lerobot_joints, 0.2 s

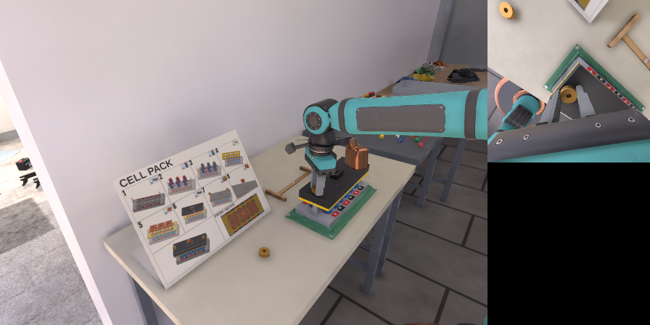R joints -4 -11 114 0 77 123, 535 34 130, 1 0 -100, 87 -49 0, 29. Base. Camera 93 638 605, 71 -53 -46, -62 -78 -5
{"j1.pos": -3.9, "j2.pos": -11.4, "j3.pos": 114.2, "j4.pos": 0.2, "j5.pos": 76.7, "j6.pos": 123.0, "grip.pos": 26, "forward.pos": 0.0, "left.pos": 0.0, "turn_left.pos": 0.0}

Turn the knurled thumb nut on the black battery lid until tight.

{"j1.pos": -4.0, "j2.pos": -11.4, "j3.pos": 114.3, "j4.pos": -0.1, "j5.pos": 76.6, "j6.pos": 156.9, "grip.pos": 0, "forward.pos": 0.2, "left.pos": -0.3, "turn_left.pos": 0.0}
